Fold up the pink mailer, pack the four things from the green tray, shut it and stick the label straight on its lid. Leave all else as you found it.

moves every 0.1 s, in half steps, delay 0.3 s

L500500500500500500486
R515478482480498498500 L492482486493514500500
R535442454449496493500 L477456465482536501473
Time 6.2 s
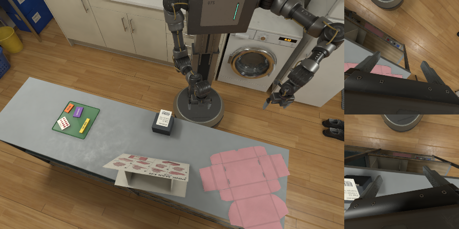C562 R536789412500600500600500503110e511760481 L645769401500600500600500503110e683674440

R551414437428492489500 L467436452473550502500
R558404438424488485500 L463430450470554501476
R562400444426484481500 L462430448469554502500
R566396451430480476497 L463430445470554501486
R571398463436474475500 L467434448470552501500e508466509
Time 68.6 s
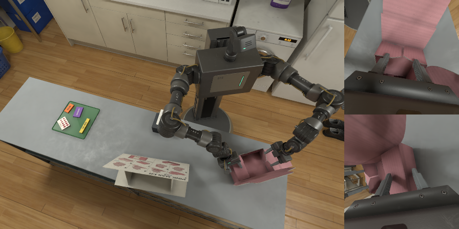C562 R584799318553582476415548477054e491725352 L633799331471595491527499404064e694727383

R505510492495500515495
R505514488489502528493
R508514486484502532500
R505516485483502534500
R504518486484502535500
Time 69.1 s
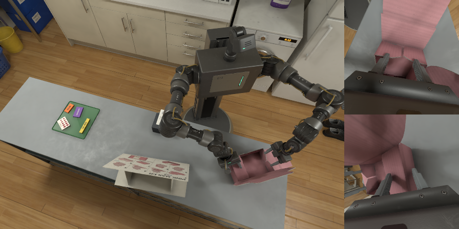C562 R584799317547584473412541475054e493724352 L633799331471595491527499404064e694727383

R502518485485502534495
R502520485488502530500
R501522483489502525493
R499526482491500517500
R499528482495500508492
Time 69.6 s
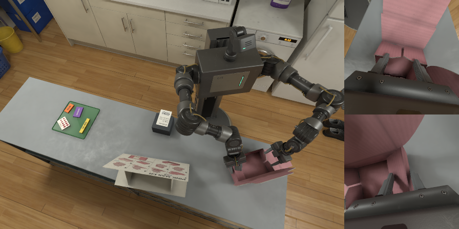C562 R585802315521589461404511473043e513717352 L633799331471595491527499404065e694727383

R494530485
R496528489502500499492
R492520491
R492514491500500500490
R489510490500500500490
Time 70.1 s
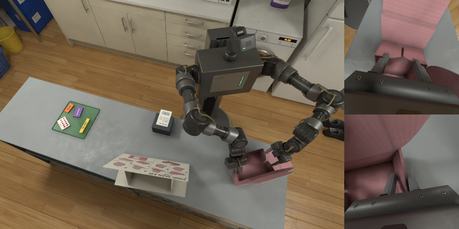C562 R584808312512589456404499473024e523719352 L633799331471595491527499404066e694727383

R490504492500500500491
R490498492501500502491
R489494490501500502492
R490490492501502502493
R490490492500502500493
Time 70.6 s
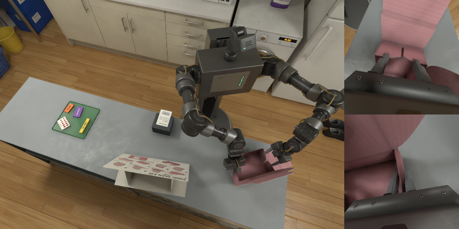C562 R583809312513589456404501473015e521720351 L633799331470595491527499404066e694727383

R493494492498500501494
R493498492498500501494
R493498492501500502494
R493498492500502500495
R494500494500502500500
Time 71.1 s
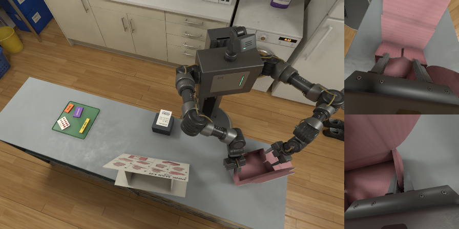C562 R583807311513589456404500473011e520719352 L634799331471595491527499404066e694727383

hold
hold
R496498493
hold
hold
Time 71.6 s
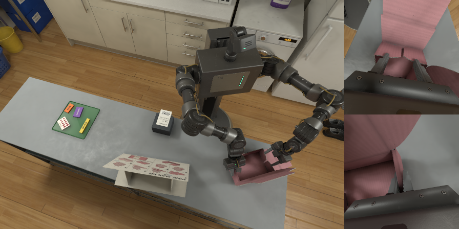C562 R582807311512589456404499473009e521718352 L634799331471595491527499404066e694727383

R496508493501500497508
R497518495e496506498
R497524495
R497526495
R497532495
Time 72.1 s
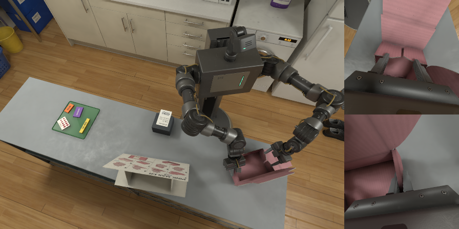C562 R582808311512589456404500473010e521719352 L633799331470595491527499404066e694727383

R497538495
R497542495
R498542497
hold
R499536494
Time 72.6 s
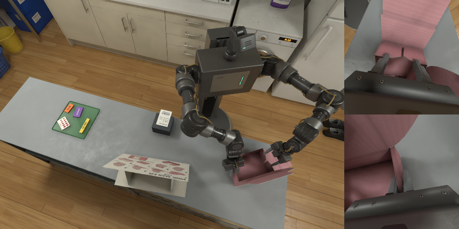C562 R582812311513589456404500473010e520721351 L633799331471595491527499404066e694727383

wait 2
R499522491495500499490
R499514491
R501506490
R502498492
R502490492
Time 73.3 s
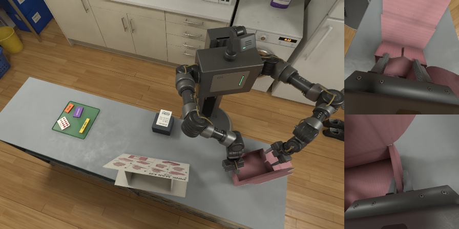C562 R582813311512591459404500473009e521722351 L633799331470595491527499404066e694727383

R502482492
R502476492494500497500
R501476490
hold
R502490492
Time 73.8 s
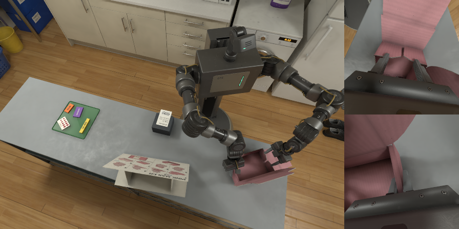C562 R582812311510591459404498473009e522721351 L634799331471595491527499404066e694727383

R503492494
hold
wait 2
R503502494496498489508
R503510494
R503518494
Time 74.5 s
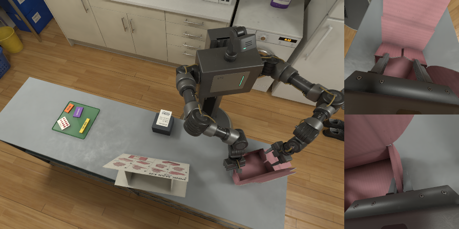C562 R581809311507590458404495474009e524719352 L634799331471595491527500404066e694727383

R503520494496500493500
R504522495
R502524496
R504532495
R504540495
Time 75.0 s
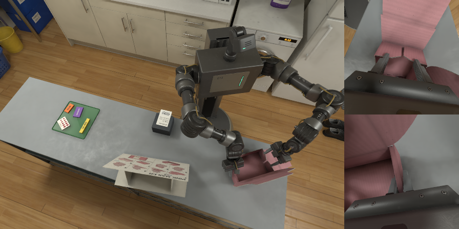C562 R581812311512590458404500473009e521722351 L633799331471595491527499404066e694727383

R505540497
hold
R504536495
hold
R504534495493500500490
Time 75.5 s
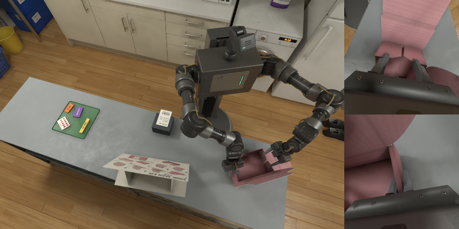C562 R581813311512590459404500473009e520723351 L633799331471595491527499404065e694727383

R504526495
R504518495e504504500
R506510494e504494502
R506500494e504492502
R506492494
R506482494
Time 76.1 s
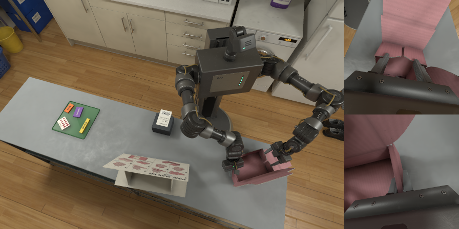C562 R581813311512591459404500473009e521722351 L633799331470595491527499404065e694727383

R506478494494500497500
R504478495
R504484495
hold
R501496495
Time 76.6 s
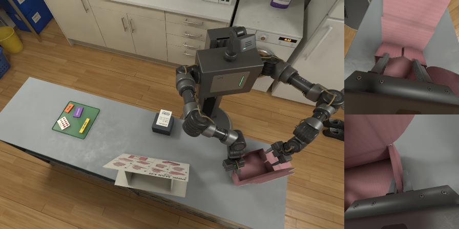C562 R581811311508590458404497473009e523720352 L634799331471595491527500404065e694727383

R501496495 L495526499
hold
R505496497 L498526501
R507498496496498486508
R505508497
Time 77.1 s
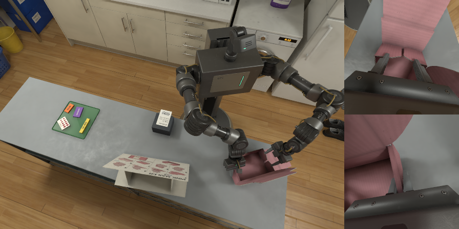C562 R581809311507590458404495474009e524718352 L634799331471595491527500404065e694727383

R505516497
R503526498496498493508
R503526498495500496508
R504528500
R505530501 L508526502
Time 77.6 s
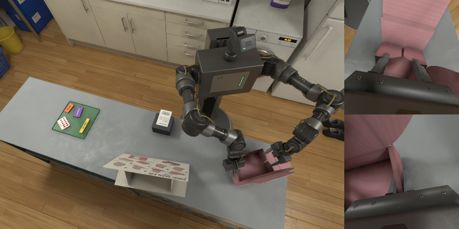C562 R581810311510590458404499474011e521720352 L633799331471595491527500404065e694727383

R505540501
R507546500
R507546500
hold
hold
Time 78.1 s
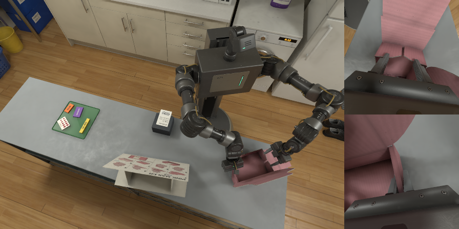C562 R581813310512590458404501474010e520722351 L633799331471595491527499404065e694727383

R508540498
R505538497491500501490
R501526497
R496514498
R496512498490498499500
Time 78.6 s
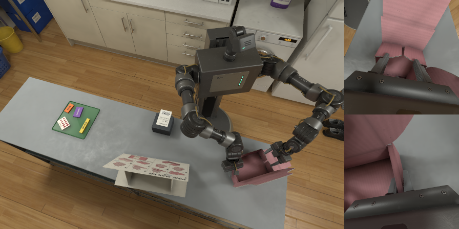C562 R581813311512591460404501474010e521723351 L633799331471595491527499404065e694727383

hold
L504526502
R496512498 L503526501
hold
hold
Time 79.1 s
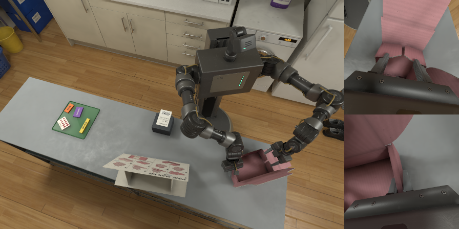C562 R581813311511591460403500474009e520722351 L633799331470595491527499404066e694727383

hold
R497518495490498499504
R497526495 L503526501
R496534493
R494540494
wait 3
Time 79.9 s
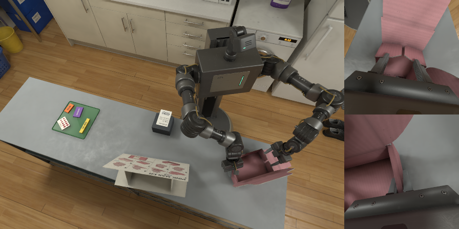C562 R581813311511591460403500474009e520723351 L633799331471595491527499404065e694727383

hold
R491542493490498499507
R489542493
hold
hold
R489542493
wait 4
R489546493490498499508
R489548493
R487552494
R487554494
hold
R486554492488498500508
